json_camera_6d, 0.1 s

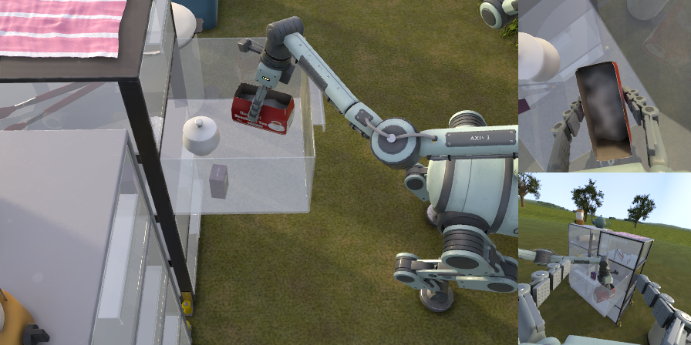R 311 -514 1151, -79 53 -30, -60 -60 53, 116. L 1 -167 1346, -21 52 83, 36 -75 56, 68. Camera 1045, -1 -60 -80
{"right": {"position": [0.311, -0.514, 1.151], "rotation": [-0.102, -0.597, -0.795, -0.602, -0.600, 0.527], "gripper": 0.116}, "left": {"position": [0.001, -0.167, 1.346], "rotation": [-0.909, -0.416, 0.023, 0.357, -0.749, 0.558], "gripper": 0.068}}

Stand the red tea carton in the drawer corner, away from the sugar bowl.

{"right": {"position": [0.311, -0.514, 1.151], "rotation": [-0.101, -0.598, -0.795, -0.602, -0.600, 0.527], "gripper": 0.116}, "left": {"position": [0.008, -0.175, 1.352], "rotation": [-0.951, -0.303, -0.060, 0.212, -0.783, 0.585], "gripper": 0.065}}
